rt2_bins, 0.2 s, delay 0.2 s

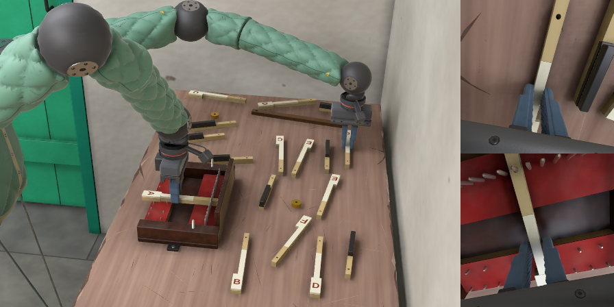R 582 55 48, 0 0 -100, -1 -100 0, 16. L 1009 415 19, 0 0 -100, -100 1 0, 11. Base. Camera 892 -1284 1024, -11 84 -53, 99 13 1

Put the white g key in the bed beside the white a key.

0 128 128 128 128 128 128 218 128 128 143 128 128 129 240 128 128 128
